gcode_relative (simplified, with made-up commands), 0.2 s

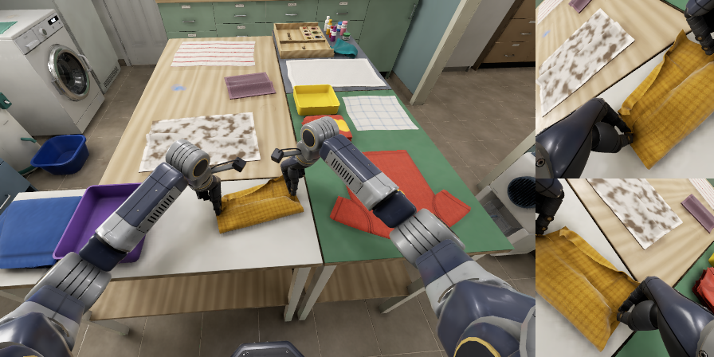R 562 -102 26, -37 -7 -93, 84 40 -37, 0, tips 15 40 125, 17 52 126, 6 45 63, -10 43 56, -22 42 51. L 504 119 30, -37 -7 -93, -93 -6 37, 0, tips 14 -39 125, 16 -52 126, 6 -45 63, -10 -43 56, -22 -42 51. Base. Camera 112 -4 621, 64 -3 -76, -5 -100 0

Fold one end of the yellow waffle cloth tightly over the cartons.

T1 G91 G1 X-6.9 Y-2.1 Z-4.9
T2 G91 G1 X-3.5 Y-0.7 Z-6.5 A0.0 B0.0 C0.0 S0.4
